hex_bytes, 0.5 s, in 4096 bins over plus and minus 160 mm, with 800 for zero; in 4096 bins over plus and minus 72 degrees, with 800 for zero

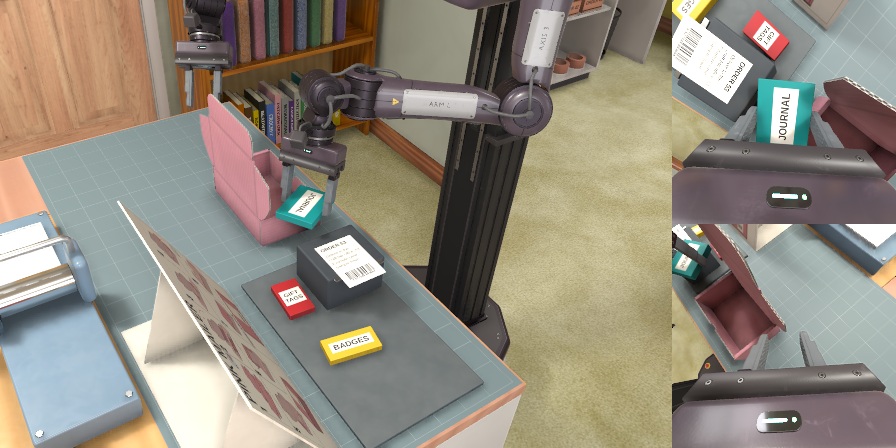R -253 670 1218, 0 78 -63, -100 3 4, 44. L -28 731 963, -11 96 -24, -90 0 43, 74. Base. Camera 1711, 2 63 78, 100 -4 0

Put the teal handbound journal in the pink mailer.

7FD8027FE800800800991508D127C07687FDA2D596800800800
